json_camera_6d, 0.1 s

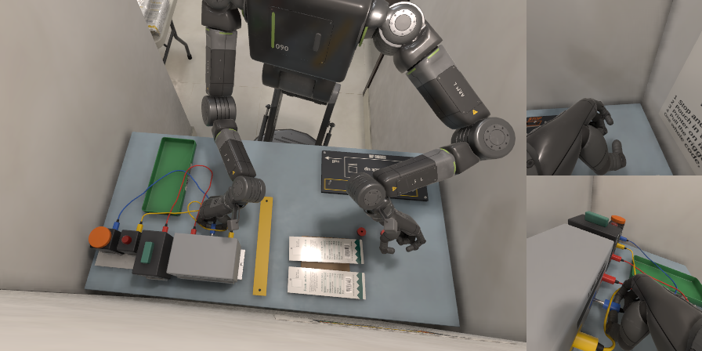R -154 164 940, -5 68 73, -98 -16 8, 2, tips 17 34 106, 18 58 108, 6 45 64, -10 43 56, -22 42 51. L 355 201 785, 7 87 49, -99 10 -3, 17, tips 17 -25 107, 17 -70 108, 6 -44 74, -9 -40 66, -21 -39 59. Base. Camera 971, -1 -39 -92
{"right": {"position": [-0.154, 0.164, 0.940], "rotation": [-0.167, 0.718, -0.676, -0.985, -0.156, 0.078], "gripper": 0.002, "thumb": [0.017, 0.034, 0.106], "index": [0.018, 0.058, 0.108], "middle": [0.006, 0.045, 0.064], "ring": [-0.010, 0.043, 0.056], "little": [-0.022, 0.042, 0.051]}, "left": {"position": [0.355, 0.201, 0.785], "rotation": [0.078, 0.489, -0.869, -0.995, 0.099, -0.034], "gripper": 0.017, "thumb": [0.017, -0.025, 0.107], "index": [0.017, -0.070, 0.108], "middle": [0.006, -0.044, 0.074], "ring": [-0.009, -0.040, 0.066], "little": [-0.021, -0.039, 0.059]}, "base": [0.000, 0.000, 0.000]}

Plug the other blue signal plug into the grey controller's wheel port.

{"right": {"position": [-0.154, 0.173, 0.936], "rotation": [-0.178, 0.716, -0.675, -0.983, -0.167, 0.082], "gripper": 0.000, "thumb": [0.022, 0.059, 0.089], "index": [0.024, 0.034, 0.089], "middle": [0.006, 0.045, 0.063], "ring": [-0.010, 0.042, 0.056], "little": [-0.022, 0.042, 0.052]}, "left": {"position": [0.355, 0.201, 0.785], "rotation": [0.078, 0.489, -0.869, -0.995, 0.099, -0.034], "gripper": 0.017, "thumb": [0.017, -0.025, 0.107], "index": [0.017, -0.070, 0.108], "middle": [0.006, -0.044, 0.074], "ring": [-0.009, -0.040, 0.065], "little": [-0.021, -0.039, 0.059]}, "base": [0.000, 0.000, 0.000]}
